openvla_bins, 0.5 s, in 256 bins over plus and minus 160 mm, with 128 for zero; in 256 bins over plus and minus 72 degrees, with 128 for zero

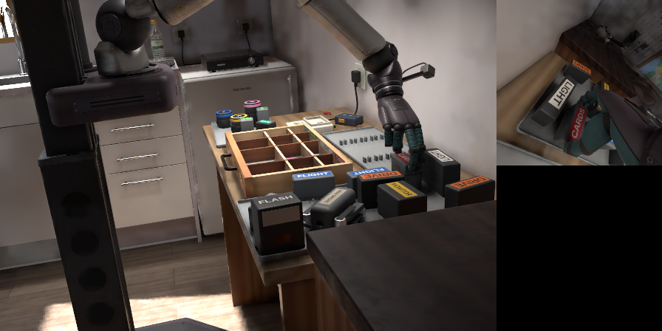R 343 -15 1115, 9 95 31, 11 30 -95, 77, tips 15 1 124, 23 93 125, 6 93 125, -10 40 61, -21 40 55. Base. Camera 1195, -10 -95 -31

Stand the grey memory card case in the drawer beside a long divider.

70 74 148 128 127 128 165 128 128 128 128 128 129 128 128 128 128 129 126 128 128 126 128 128 128
